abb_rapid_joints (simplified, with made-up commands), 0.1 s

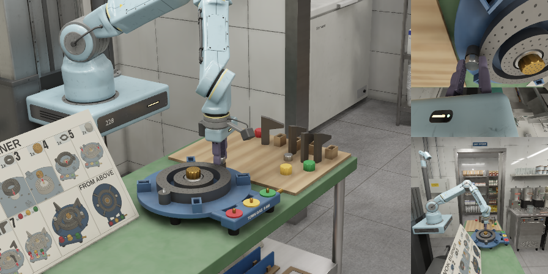R joints -21 60 -44 100 42 54 102, 586 -71 80, -1 0 -100, 21 -98 0, 24. Torso joints 539. Base. Camera 1540 -1277 746, -59 72 -37, 78 62 -4
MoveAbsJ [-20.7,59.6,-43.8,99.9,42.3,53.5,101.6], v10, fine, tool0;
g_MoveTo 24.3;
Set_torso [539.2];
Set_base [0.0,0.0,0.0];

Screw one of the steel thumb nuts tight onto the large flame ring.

MoveAbsJ [-24.5,62.6,-50.5,101.3,47.8,58.7,123.0], v300, fine, tool0;
g_MoveTo 0.1;
Set_base [0.0,0.1,0.0];
